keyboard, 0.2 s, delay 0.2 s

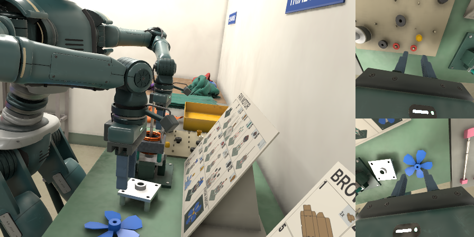R -74 296 582, 1 100 1, -14 1 -99, 43. L -29 335 1096, 0 100 -1, -15 -1 -99, 35. Base. Camera 421, 3 27 96, 99 -11 0

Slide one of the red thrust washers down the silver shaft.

L> f5
